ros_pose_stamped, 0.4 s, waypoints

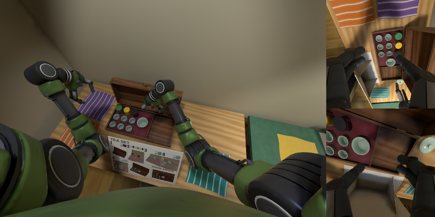R 495 89 239, 0 1 -100, 18 -98 -1, 66, tips 0 -42 146, 12 41 147, -12 41 147. L 489 439 387, 0 0 -100, 90 -43 0, 63, tips 0 41 146, 12 -39 147, -12 -39 147. Base. Head 3 60. Camera 101 6 963, 49 2 -87, 5 -100 0
right_pose: {position: {x: 0.4951, y: 0.0891, z: 0.2390}, orientation: {x: -0.996, y: -0.090, z: -0.002, w: 0.003}}
right_gripper: {position: 0.0658}
right_thumb: {thumb_x: 0.0000, thumb_y: -0.0419, thumb_z: 0.1457}
right_index: {index_x: 0.0115, index_y: 0.0414, index_z: 0.1468}
right_middle: {middle_x: -0.0115, middle_y: 0.0408, middle_z: 0.1466}
left_pose: {position: {x: 0.4887, y: 0.4395, z: 0.3874}, orientation: {x: -0.844, y: -0.536, z: 0.000, w: 0.002}}
left_gripper: {position: 0.0629}
left_thumb: {thumb_x: 0.0000, thumb_y: 0.0406, thumb_z: 0.1455}
left_index: {index_x: 0.0115, index_y: -0.0394, index_z: 0.1468}
left_middle: {middle_x: -0.0115, middle_y: -0.0394, middle_z: 0.1469}
base: {forward: 0.0000, left: 0.0000, turn_left: 0.000}
head: {pan: 0.051, tilt: 1.051}

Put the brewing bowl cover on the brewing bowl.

right_pose: {position: {x: 0.4966, y: -0.0099, z: 0.2546}, orientation: {x: -1.000, y: 0.005, z: -0.002, w: 0.000}}
right_gripper: {position: 0.0521}
right_thumb: {thumb_x: 0.0000, thumb_y: -0.0346, thumb_z: 0.1457}
right_index: {index_x: 0.0115, index_y: 0.0338, index_z: 0.1468}
right_middle: {middle_x: -0.0115, middle_y: 0.0331, middle_z: 0.1466}
left_pose: {position: {x: 0.4886, y: 0.4393, z: 0.3875}, orientation: {x: -0.844, y: -0.536, z: 0.000, w: 0.002}}
left_gripper: {position: 0.0634}
left_thumb: {thumb_x: 0.0000, thumb_y: 0.0409, thumb_z: 0.1455}
left_index: {index_x: 0.0115, index_y: -0.0392, index_z: 0.1468}
left_middle: {middle_x: -0.0115, middle_y: -0.0398, middle_z: 0.1469}
base: {forward: 0.0000, left: -0.0002, turn_left: 0.000}
head: {pan: 0.052, tilt: 1.050}
